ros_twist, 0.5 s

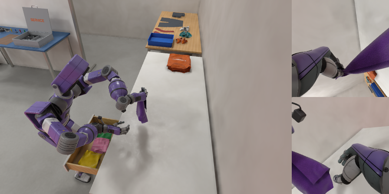R 523 19 971, 44 86 -27, 89 -46 0, 40, tips 15 19 124, 21 75 125, 4 74 125, -13 75 122. L 605 177 1180, -16 97 -17, -99 -16 0, 0, tips 12 -44 124, 22 -49 125, 8 -55 128, -12 -47 122. Base. Camera 869 -733 1956, -19 73 -66, 96 27 2

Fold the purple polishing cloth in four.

right_twist: {linear: {x: -0.009, y: 0.064, z: 0.001}, angular: {x: 0.03, y: -0.03, z: -0.31}}
right_gripper: {position: 0.040}
right_thumb: {thumb_x: 0.000, thumb_y: 0.000, thumb_z: 0.000}
right_index: {index_x: 0.000, index_y: 0.000, index_z: 0.000}
right_middle: {middle_x: 0.000, middle_y: 0.000, middle_z: 0.000}
right_ring: {ring_x: 0.000, ring_y: 0.000, ring_z: 0.000}
left_twist: {linear: {x: 0.003, y: 0.002, z: -0.002}, angular: {x: 0.00, y: 0.00, z: 0.15}}
left_gripper: {position: 0.000}
left_thumb: {thumb_x: 0.000, thumb_y: 0.000, thumb_z: 0.000}
left_index: {index_x: 0.000, index_y: 0.000, index_z: 0.000}
left_middle: {middle_x: 0.000, middle_y: 0.000, middle_z: 0.000}
left_ring: {ring_x: 0.000, ring_y: 0.000, ring_z: 0.000}
cmd_vel: {linear: {x: 0.000, y: 0.000}, angular: {z: 0.000}}
